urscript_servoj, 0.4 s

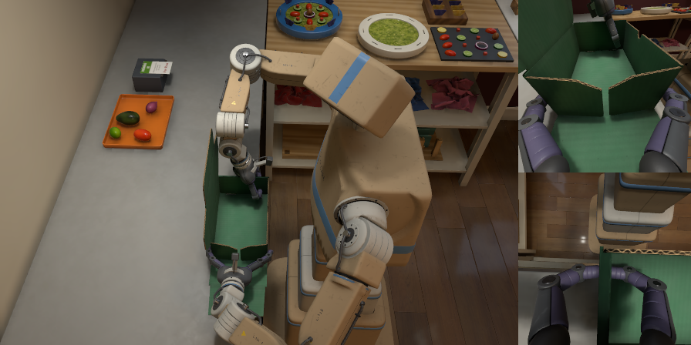R joints 98 10 -110 101 -71 24 89, 268 -116 17, -37 0 -93, -2 100 0, 5, tips 0 -12 127, 0 10 127. L joints 43 56 -68 106 -34 27 128, 321 114 34, -2 -94 -35, -100 3 0, 126, tips 0 89 136, 0 -88 136. Torso joints 437. Base. Camera 225 843 1219, 3 -65 -76, -100 -5 0
servoj([1.7155, 0.1687, -1.9124, 1.7558, -1.2357, 0.4237, 1.5603]) # right
rq_move(245) # right
set_thumb([0.000, -0.012, 0.127]) # right
set_index([0.000, 0.010, 0.127]) # right
servoj([0.7536, 0.9803, -1.1804, 1.8432, -0.6016, 0.4789, 2.2309]) # left
rq_move(0) # left
set_thumb([0.000, 0.089, 0.136]) # left
set_index([0.000, -0.088, 0.136]) # left
set_torso([0.437])
set_base([0.000, 0.000, 0.0000])

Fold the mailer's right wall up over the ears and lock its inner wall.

servoj([1.6938, 0.1640, -1.9277, 1.7376, -1.2257, 0.4051, 1.5471]) # right
rq_move(255) # right
set_thumb([0.000, -0.004, 0.124]) # right
set_index([0.000, -0.001, 0.122]) # right
servoj([0.7559, 0.9790, -1.1804, 1.8412, -0.6035, 0.4803, 2.2323]) # left
set_thumb([0.000, 0.088, 0.136]) # left
set_index([0.000, -0.086, 0.139]) # left
set_base([0.000, 0.000, 0.0002])
